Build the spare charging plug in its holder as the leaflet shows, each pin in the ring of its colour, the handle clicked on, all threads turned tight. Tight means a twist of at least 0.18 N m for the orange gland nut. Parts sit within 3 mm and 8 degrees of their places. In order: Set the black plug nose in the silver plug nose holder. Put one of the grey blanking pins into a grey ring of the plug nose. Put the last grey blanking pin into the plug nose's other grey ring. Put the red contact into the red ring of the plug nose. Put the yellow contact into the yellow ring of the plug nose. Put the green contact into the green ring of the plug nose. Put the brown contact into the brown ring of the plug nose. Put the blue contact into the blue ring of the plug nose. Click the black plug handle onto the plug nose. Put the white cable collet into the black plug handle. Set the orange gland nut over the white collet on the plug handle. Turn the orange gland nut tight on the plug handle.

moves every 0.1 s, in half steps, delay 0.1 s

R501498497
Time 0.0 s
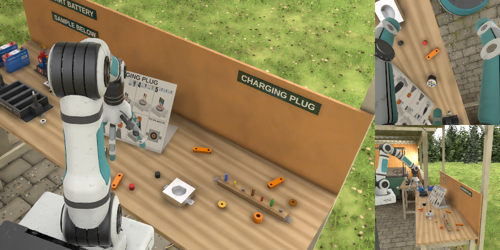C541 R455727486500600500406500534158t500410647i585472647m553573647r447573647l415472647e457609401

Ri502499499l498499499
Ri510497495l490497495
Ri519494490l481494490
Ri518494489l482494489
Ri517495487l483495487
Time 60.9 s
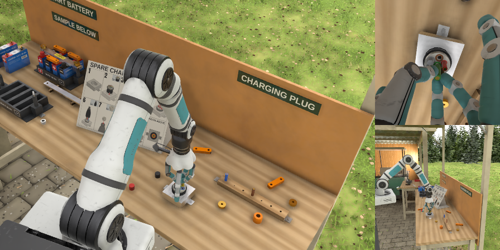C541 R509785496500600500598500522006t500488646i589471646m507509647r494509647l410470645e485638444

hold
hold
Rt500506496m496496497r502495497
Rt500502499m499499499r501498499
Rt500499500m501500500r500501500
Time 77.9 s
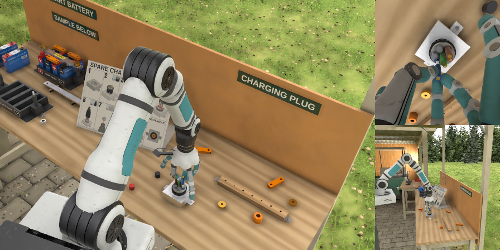C541 R512780493500600500580500560006t500489646i589471645m507509646r494509646l411471645e485634440

R501520497
R503524497
R501520497
R501510497
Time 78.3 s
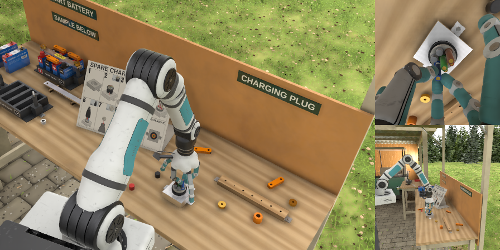C541 R512784493500600500580500560006t500489646i589471645m507509646r494508646l411471645e486637442

R500504496
hold
hold
hold
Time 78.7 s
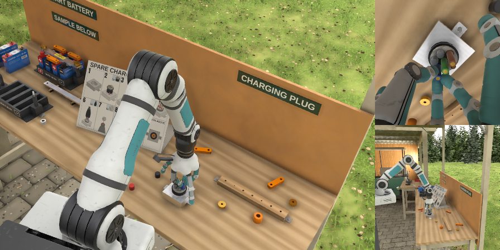C541 R512786493500600500580500560006t500489646i589471645m507509646r494508646l411471645e487638443

Rt500504498m498497498r502497498
Rt500500499m500499500r500499500
Rt500499500m500501500r500501500
Rm500501500r500501500
Rt500499500m500501500r500501500
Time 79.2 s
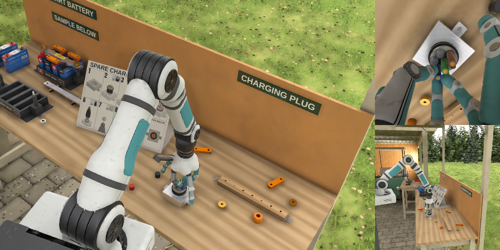C541 R512786493500600500580500560009t500487647i589471645m508511647r493510647l411471645e487637443

Ri502500499m501501500r499501500l498500499
Rt500497499i503499499m502503499r498503499l497499499
Rt500498500
Ri508497496r499502500l493497496
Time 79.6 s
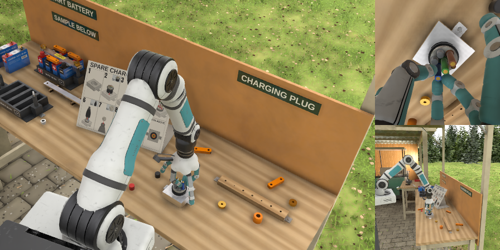C541 R512786493500600500580500560014t500485646i592470644m509512646r491512646l408470644e487638443

Ri513496492m501501501l487496492
R499492498t500499500i514496491m500500501r499501501l484495490
R499478498i512496491l487496491
R501456497i509497493l492497493
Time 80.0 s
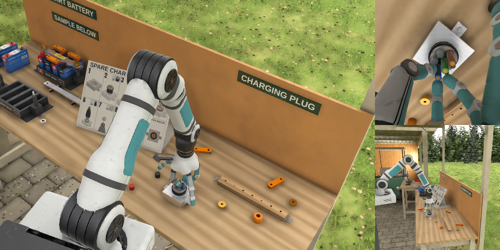C541 R512785493500600500580500560016t500484646i605466636m510514647r491513646l394465635e487637443

R501430497i506498495l496499496
R502414499
R499406498i501500499
R499404498i501500499
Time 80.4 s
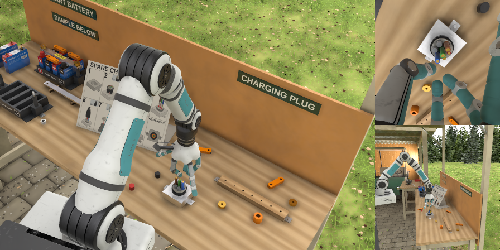C541 R512767493500600500580500560016t500484646i611464631m510513647r490513647l392465633e482627433

R501404497
R502408499i502499498
R502414499
R501430497
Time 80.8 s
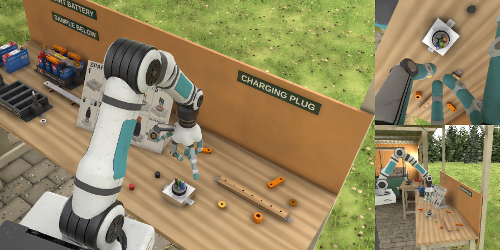C541 R512749493500600500580500560016t500484646i611464631m510513647r490513647l391465633e478620425

R501450497i501500499
R501472497
R500488500
Ri502499498
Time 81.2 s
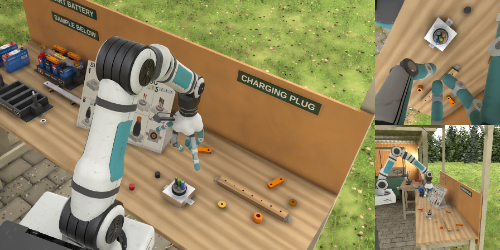C541 R512740493500600500580500560016t500484646i611464631m510513647r490513647l391465633e475617420

hold
R500498496
Ri500500499
hold
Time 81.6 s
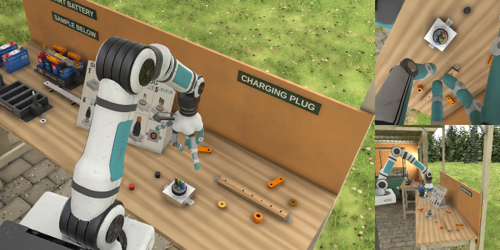C541 R512740493500600500580500560016t500484646i613463629m510513647r490513647l391465633e475617420

R500500496
hold
Ri500500501
R501498497
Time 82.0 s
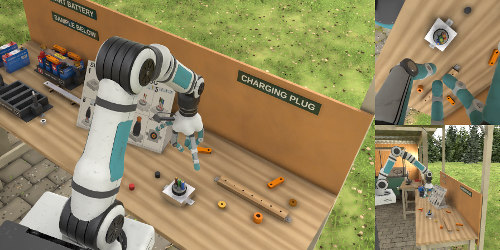C541 R511740493500600500580500560016t500484646i612463629m510513647r490513647l391465633e475617420

Ri500500501
Rm500501500r500501500l498499498
Rt500489504i496501503m506509504r494509504l501500501
Rt500466508i489504509m520528507r480528507l509503506
